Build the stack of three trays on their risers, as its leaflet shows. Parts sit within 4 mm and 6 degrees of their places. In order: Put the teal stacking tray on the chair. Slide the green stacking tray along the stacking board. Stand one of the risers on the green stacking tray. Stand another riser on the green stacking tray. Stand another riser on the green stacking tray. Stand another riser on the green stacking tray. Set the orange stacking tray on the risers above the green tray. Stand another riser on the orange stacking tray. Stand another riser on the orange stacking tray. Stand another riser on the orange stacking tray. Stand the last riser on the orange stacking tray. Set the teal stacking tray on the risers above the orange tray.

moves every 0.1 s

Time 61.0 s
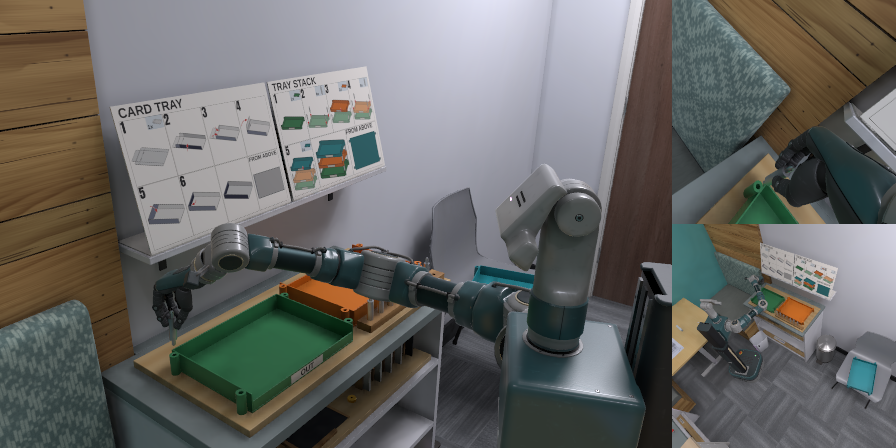C521 R416656514485599505406484531008t515534624i521557625m504557626r487552621l473554609e522637530

hold
hold
hold
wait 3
R502500499
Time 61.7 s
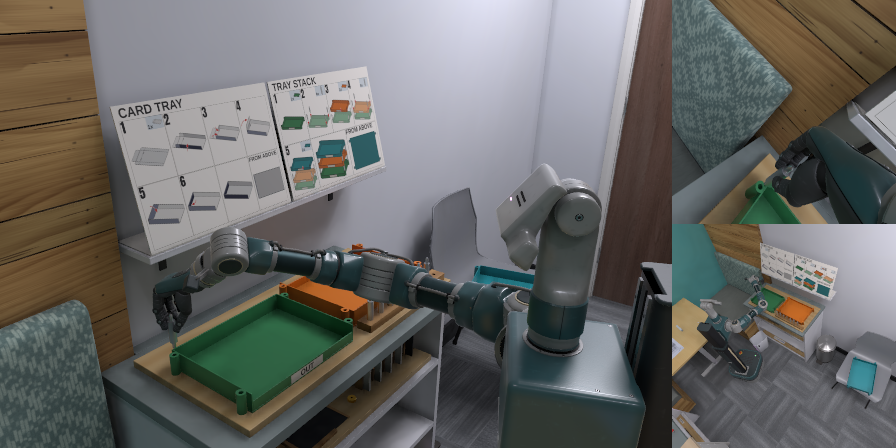C521 R415656514484599505407483531008t515534624i521558626m504557626r487552621l473554609e522637530

hold
hold
hold
R499503499498500500500
R498507500497500500500
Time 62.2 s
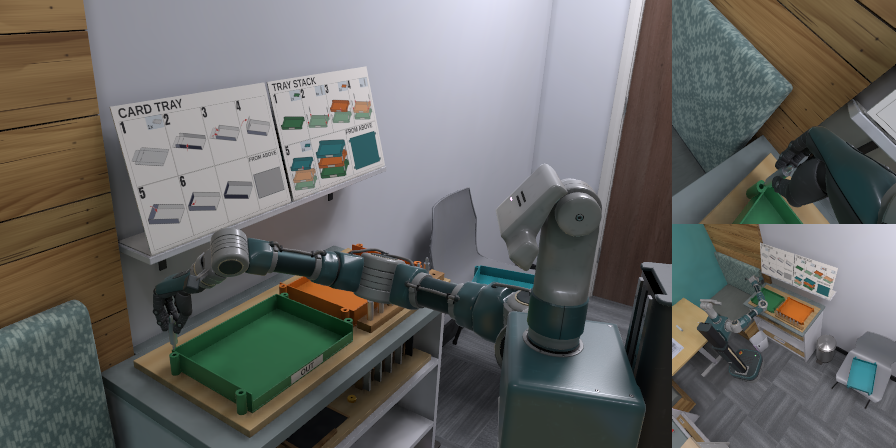C521 R415658514484599504407484532008t515534624i521558626m504557626r487552621l473554609e522637530

R499510500
R500509499
R501508499
R501508499
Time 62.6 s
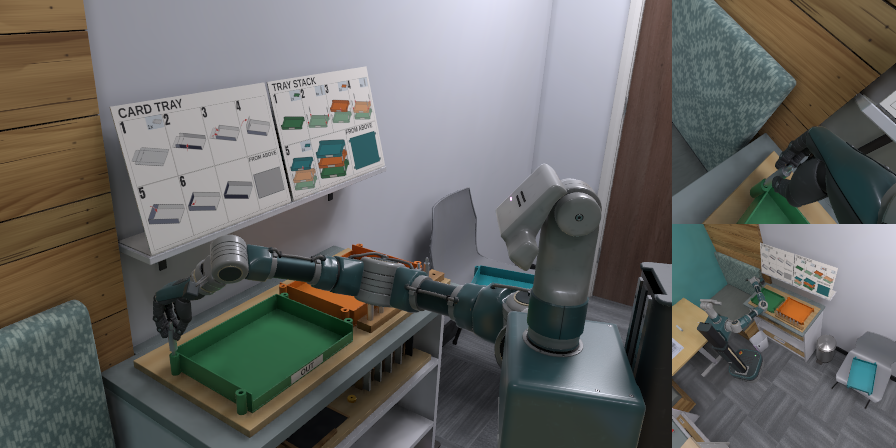C521 R415662514484599503407484532008t515534624i521558626m504557626r487552621l473554609e522640530

R501508499
R501508499
hold
hold
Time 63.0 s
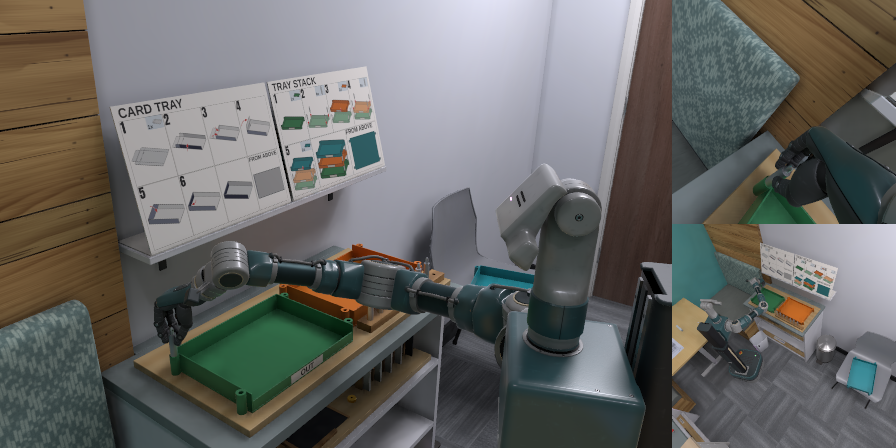C521 R415665514484599503407484532008t515534624i521558626m504557626r487552621l473554609e523641530

hold
Rt499504499i500498499m500497499
Rt500501500i500499500m500499500
Rt500499500i500501500m500501500r500501500l500501500
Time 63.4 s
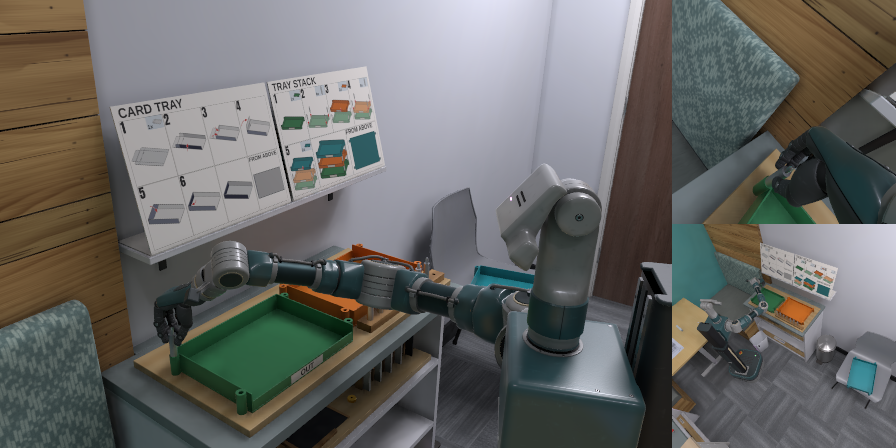C521 R415664514484599503407484532010t515533625i521558626m503558626r487552621l473554609e523641530

Rt500498500i500502500m500502500r500502500l500502500
Rt500498500i500503500m500503500r500503500l500503500
Rt500497500i500503500m500503500r500504500l500504500
Rt500492500i500509500m500509500r500509500l499511500
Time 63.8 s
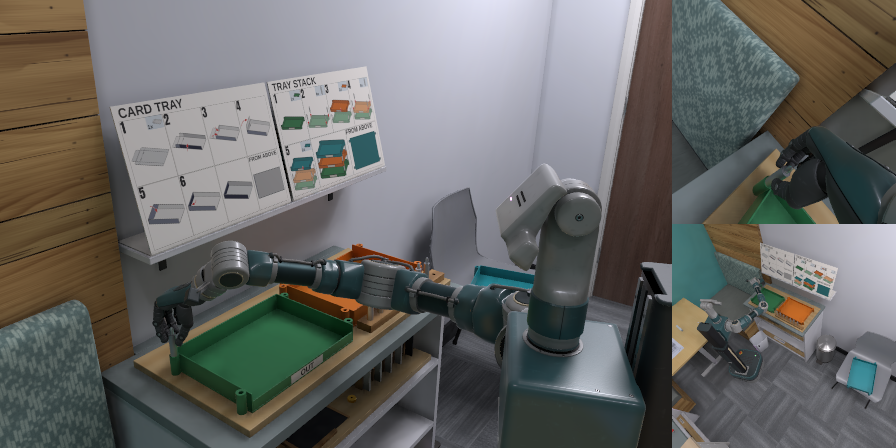C521 R415664514484599503407484532016t515530625i521561626m503561626r487556621l473558609e523641530

Rt500490500i500511500m500511499r500513500l500512500
Rt500493500m501509499
Rr500510500l500509500
hold
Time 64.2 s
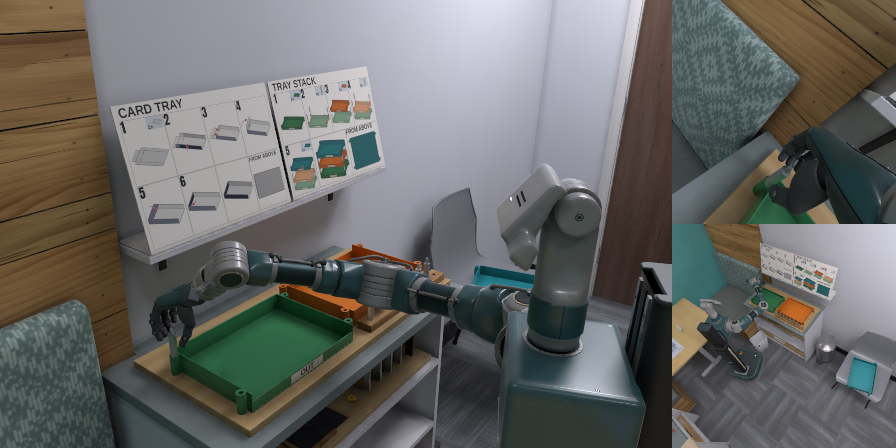C521 R415664514484599503407484532034t515522625i521572626m504571625r487570621l473571609e523641530

hold
hold
hold
R501493499
R501481499
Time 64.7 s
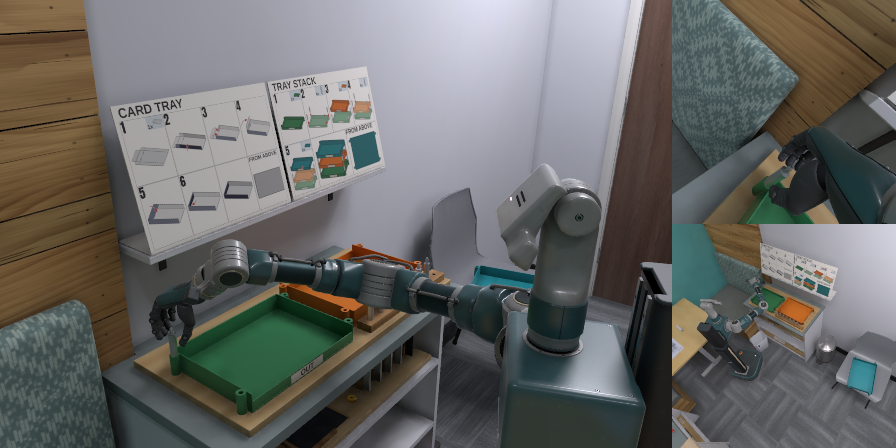C521 R415663515484599503407484532035t515522625i521572626m504571625r487572621l472574609e523641530

R505467501
R511458505
R522459513e511482513
R534469522500501500500e524490523
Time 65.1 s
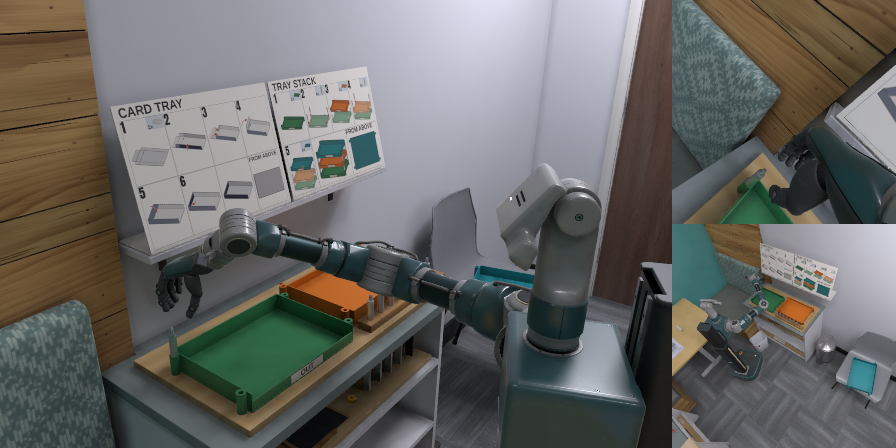C521 R421647518484599503407484532035t515522625i521572626m504572625r487572621l472574609e524634532

R543483528e533497529
R546495530500501500500
R546501530500501500500
R546505530501501500500
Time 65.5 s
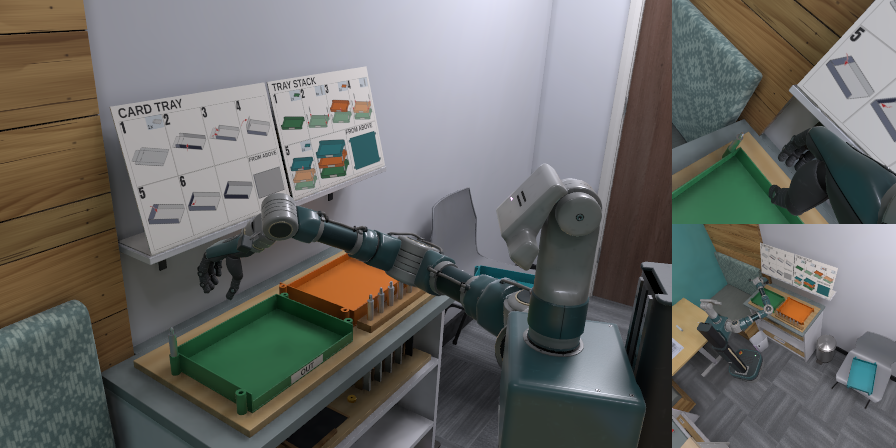C521 R440645531484599503407483534035t515522625i521572626m504572625r487572621l472574609e541635545

R547504530501501500500
R547504530500502500500
R547503530
R546504530500501500500
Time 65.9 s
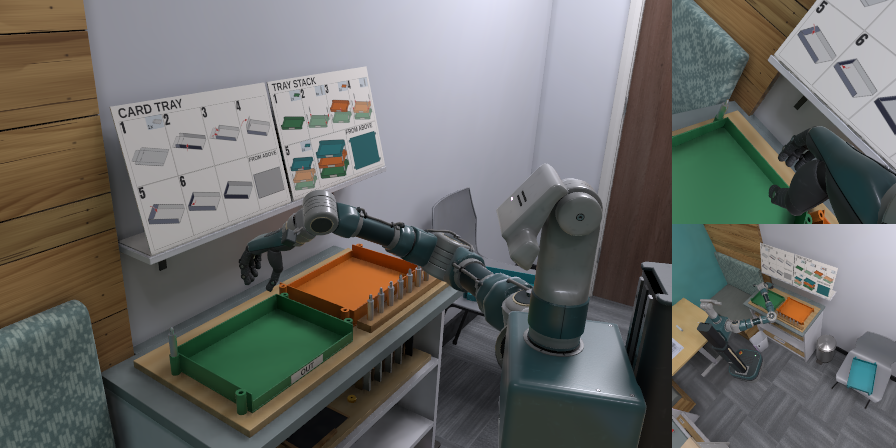C521 R459647544483598504408483536035t515522625i521572626m504572625r487572621l472574609e561637553

R546504530501501500500
R546504530501501500500
R547503530500502500500
R547503530
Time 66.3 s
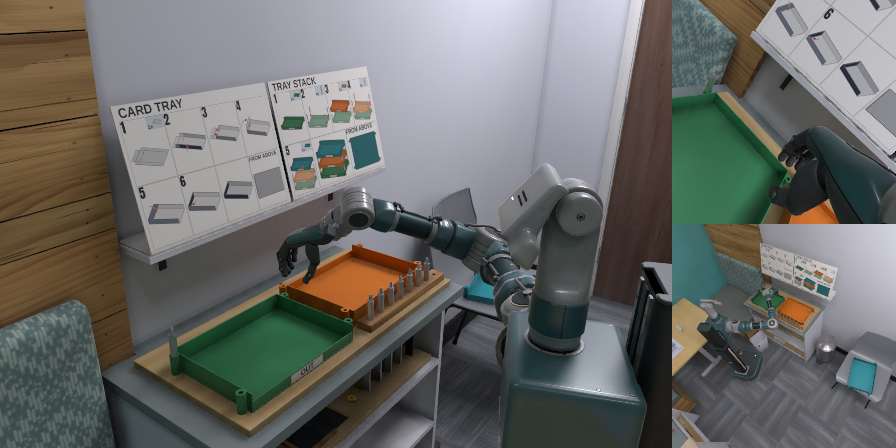C521 R479649557483598505409482538035t515522625i521572626m504572625r487572621l472574609e584634556

R547503530500501500500
R546504530501501500500
R546504531501502500500
R546504530e547482486
